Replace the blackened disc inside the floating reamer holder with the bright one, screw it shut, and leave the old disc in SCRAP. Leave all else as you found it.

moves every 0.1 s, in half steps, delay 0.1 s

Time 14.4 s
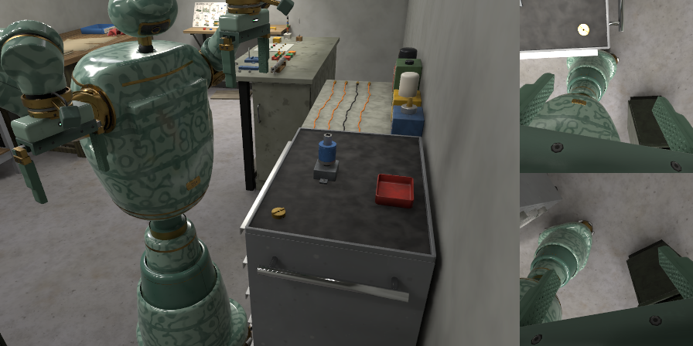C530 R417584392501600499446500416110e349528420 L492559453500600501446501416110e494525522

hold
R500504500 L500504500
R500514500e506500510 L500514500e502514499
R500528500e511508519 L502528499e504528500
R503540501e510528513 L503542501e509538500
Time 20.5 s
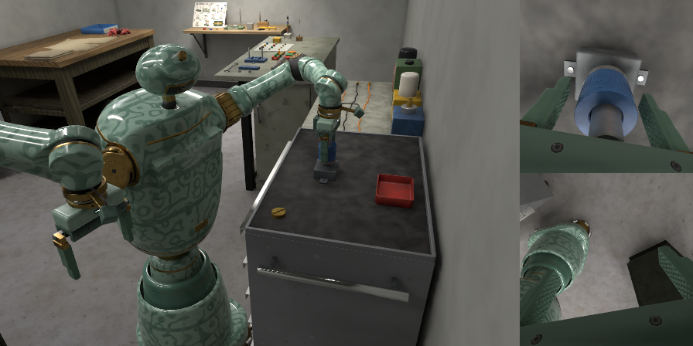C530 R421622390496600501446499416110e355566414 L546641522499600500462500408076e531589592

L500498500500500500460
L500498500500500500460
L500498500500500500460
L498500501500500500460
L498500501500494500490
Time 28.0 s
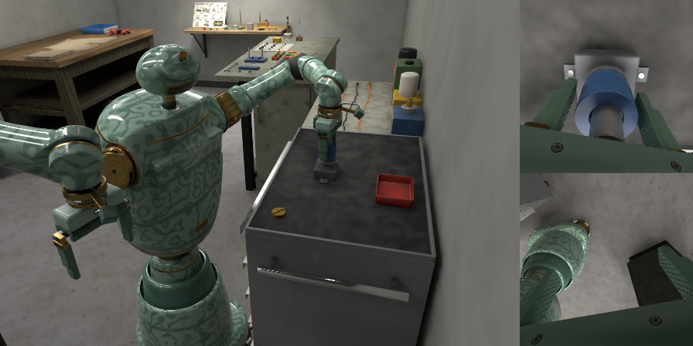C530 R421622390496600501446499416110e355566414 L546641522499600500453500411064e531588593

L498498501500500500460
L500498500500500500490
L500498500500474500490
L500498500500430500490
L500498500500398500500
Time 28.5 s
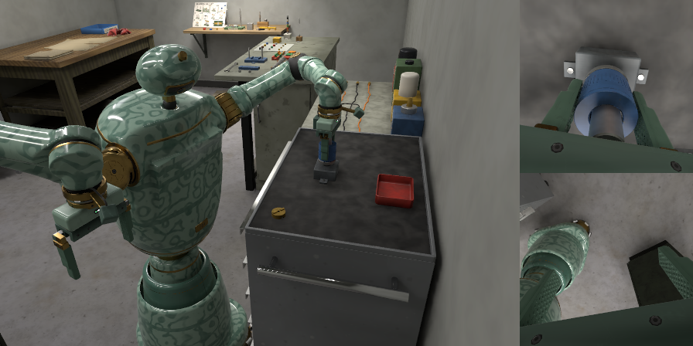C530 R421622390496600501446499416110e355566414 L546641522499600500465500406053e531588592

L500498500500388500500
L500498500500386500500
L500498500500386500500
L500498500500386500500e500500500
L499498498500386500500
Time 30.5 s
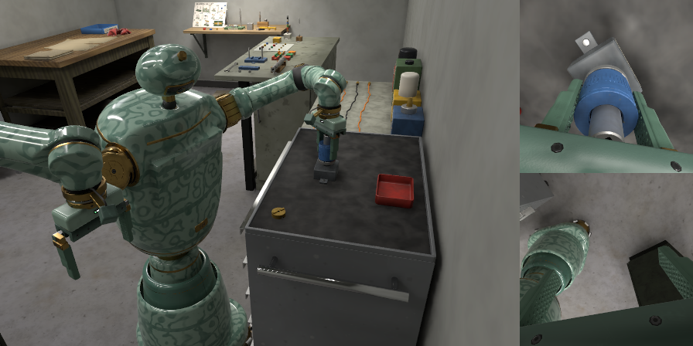C530 R421622390496600501446499416110e355566414 L546641522500600501443499582053e534598592

L503498501500386500500
L503498501500384500500
L503498501500386500500
L501498502500386500500
L501498502500386500500
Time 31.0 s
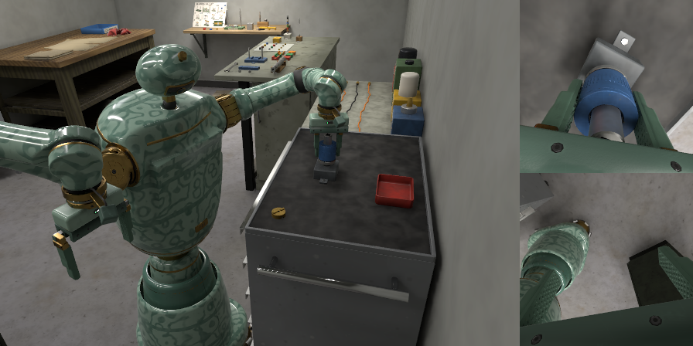C530 R421622390496600501446499416110e355566414 L546641522500600501400500494053e534600592

L501498502500410500500
L501498502500454500500
hold
hold
L499498503500500500511
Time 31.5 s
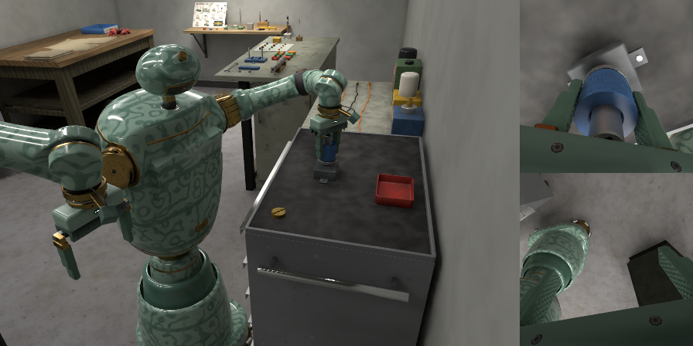C530 R421622390496600501446499416110e355566414 L546641522500600501417500445053e535602591

hold
hold
hold
L499500498500508500500
L500500500500548500500
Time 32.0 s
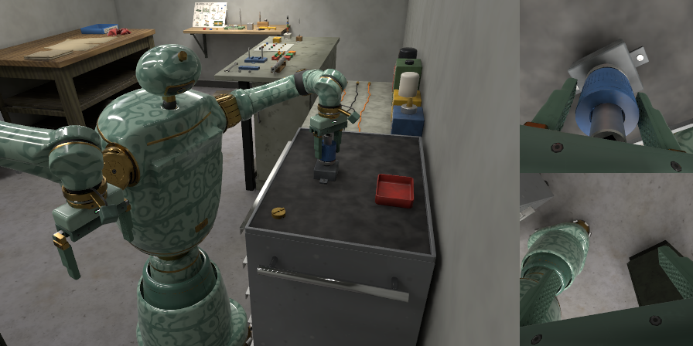C530 R421622390496600501446499416110e355566414 L546641523500600501416500445064e535602591

L500500500500590500500
L498498501500610500500e496482505
L498498501500614500500
L498498501500616500500
L500500500500616500500
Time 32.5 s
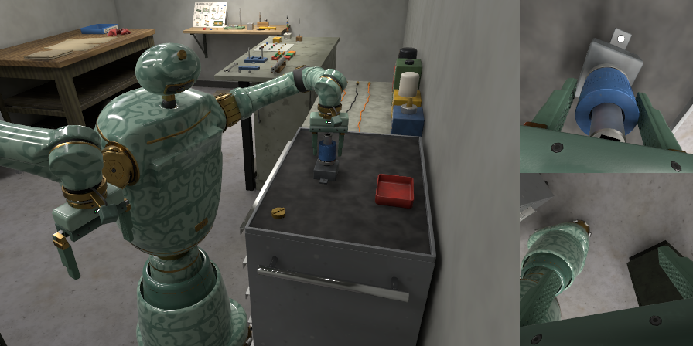C530 R421622390497600501446499416110e355566414 L546641522499600501403499525064e534599592

L500500500499616498500
L500500500499614498500
L498498501500614500500
L500498500500616500500
L500500500500616500500
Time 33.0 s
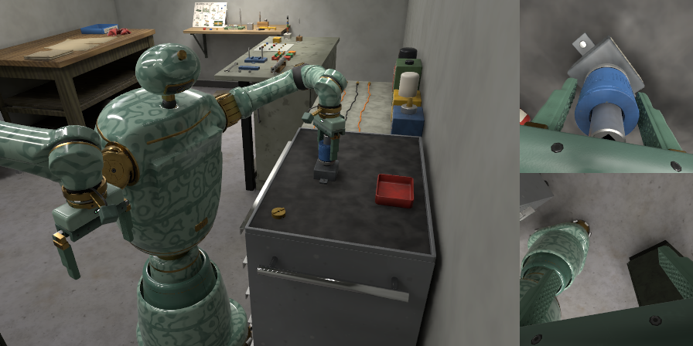C530 R421622390496600501446499416110e355566414 L546641522499600500473499596064e534597592

L500500500500616500500e495486503
L498498501500616500500
L500498500499614498500
L500498500499614498500
L498498501500616500500
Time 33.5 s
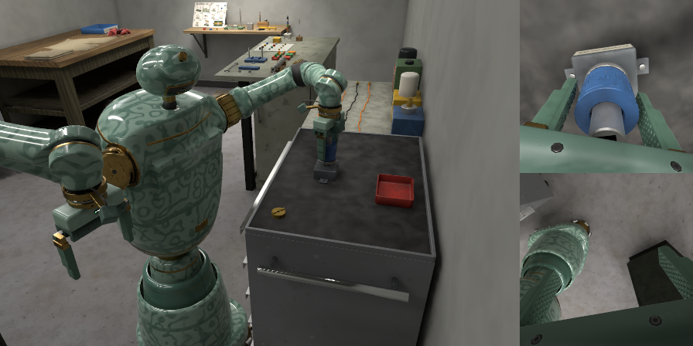C530 R421622390496600501446499416110e355566414 L546641522500600500570500572064e533594592

L498500501500616500500
L500500500500614500500
L501500502500616500500e496486500
L500498500500616500500
L498498501500616500500
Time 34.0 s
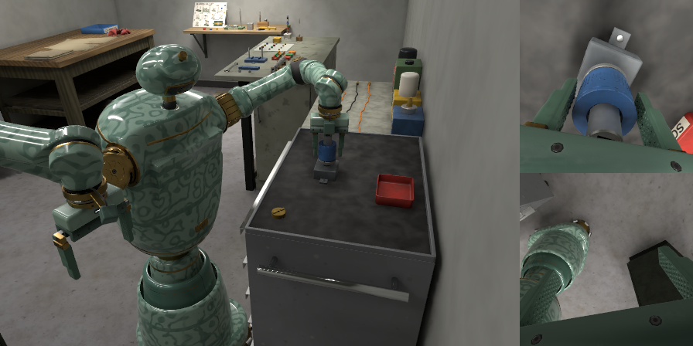C530 R421622390496600501446499416110e355566414 L546641522499600500597501476064e532592593

L498500501500616500500
L500500500500616500500
L500498500500614500500
L498498501500614500500
L498498501500616500500
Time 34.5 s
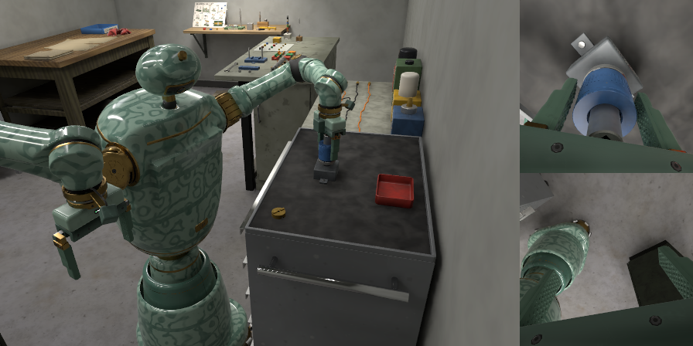C530 R421622390496600501446499416110e355566414 L546641522499600500528501404064e531590592

L500500500499616498500e494486501
L500500500500608500500
L498498501500570500500
hold
hold
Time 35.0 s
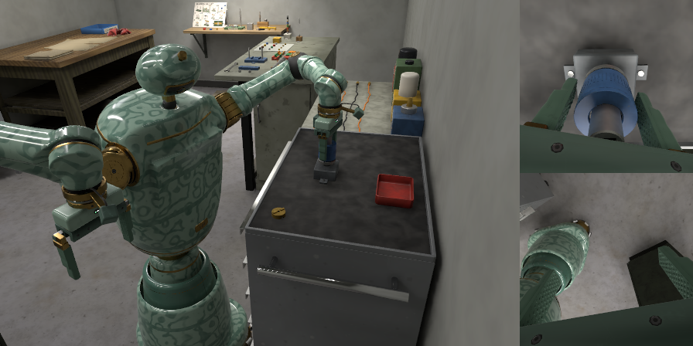C530 R421622390496600501446499416110e355566414 L546641522499600500448500415064e530588593

L500500500500500500460
L500500500500500500460
L500500500500500500460
L498498501500498500490
L498498501500492500490
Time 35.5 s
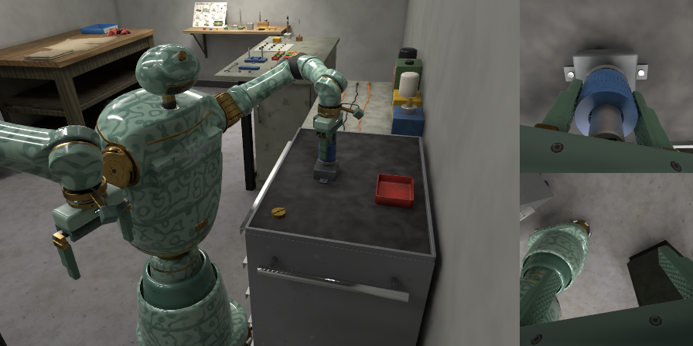C530 R421622390496600501446499416110e355566414 L546641522500600500448500415053e530588593

L498498501500454500490
L498498501500412500500
L498498501500388500500
L498498501500384500500
L500498500500384500500
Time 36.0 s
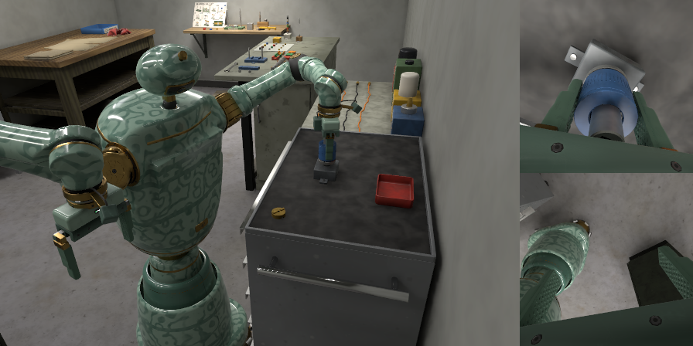C530 R421622390496600501446499416110e355566414 L546641523500600500509500400053e531589593

L500498500500386500500
L499498498500384500500e502502499
L499498498500384500500
L499498498500386500500
L499498498500386500500
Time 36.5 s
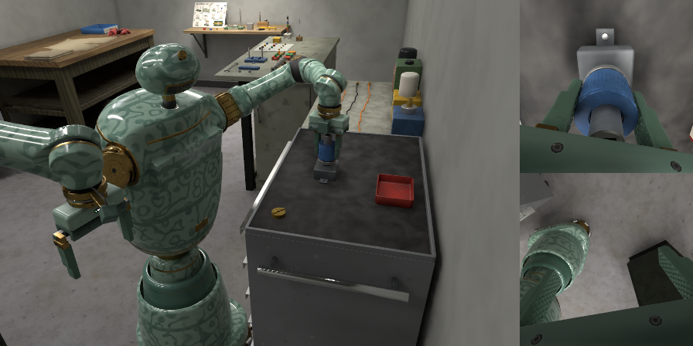C530 R421622390496600501446499416110e355566414 L546641523500600501590501457053e531591593

L501498497500384500500
L501498497500384500500
L501498497500384500500
L501498497500384500500e501504502
L502498499500384500500
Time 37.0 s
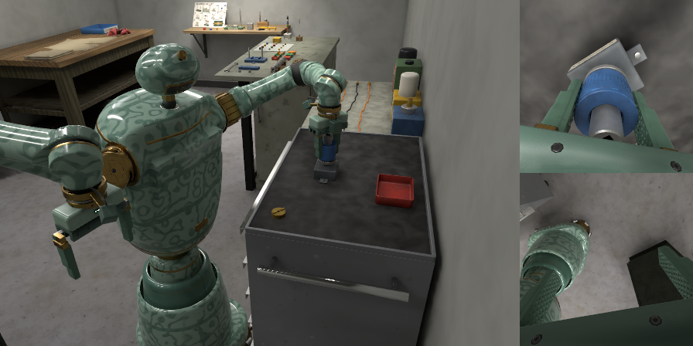C530 R421622390496600501446499416110e355566414 L546641523500600501583500556053e532594592

L503498498500384500500
L503498498500384500500
L503498498500384500500
L503498498500386500500
L504498500500384500500
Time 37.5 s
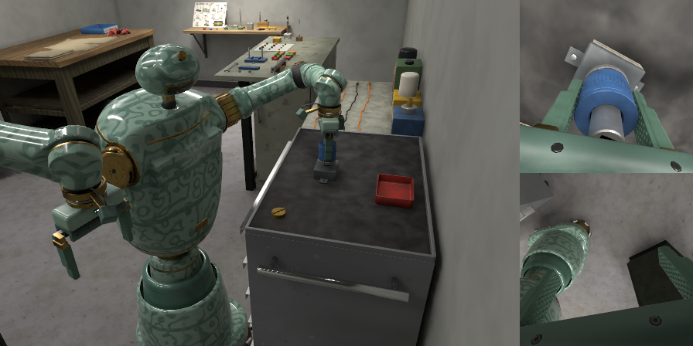C530 R421622390497600501446499416110e355566414 L546640522499600501493499600053e533596592

L503498501500384500500e502506499
L503498501500384500500
L503498501500384500500
L503498501500384500500
L503498501500384500500
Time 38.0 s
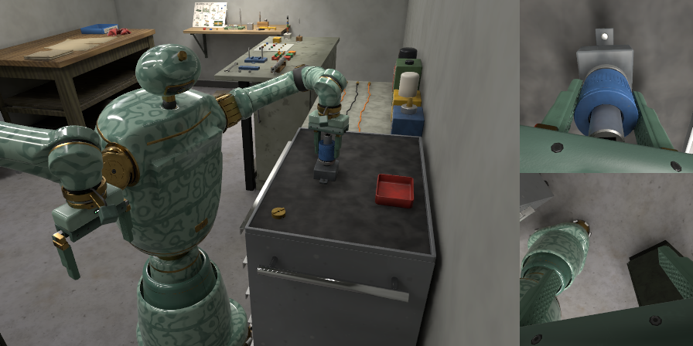C530 R421622390496600501446499416110e355566414 L546640522499600500410499544053e534599592

L501498502500384500500e502506499
L501498502500384500500
L501498502500392500500
L501498502500432500500
L501498502500474500500
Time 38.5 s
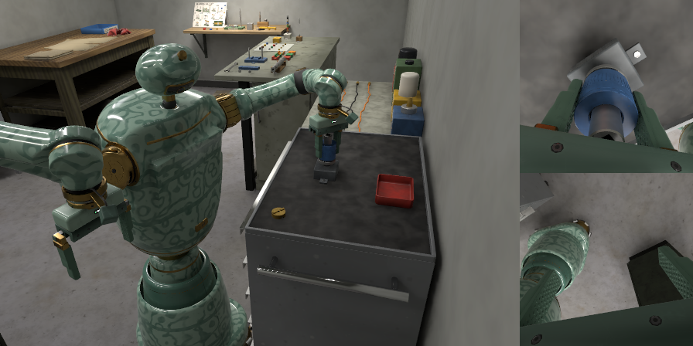C530 R421622390496600501446499416110e355566414 L546640522500600500414500449053e535601591

hold
hold
L499498503500500500511
hold
hold
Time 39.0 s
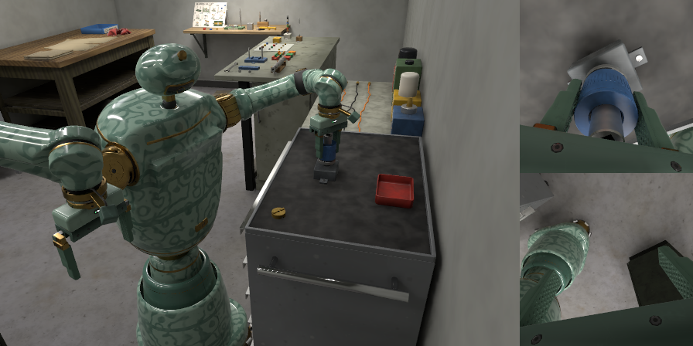C530 R421622390496600501446499416110e355566414 L546640522500600500417500444064e535602591

hold
L500500500500508500500
L500500500500548500500
L500500500500590500500
L498498501500610500500
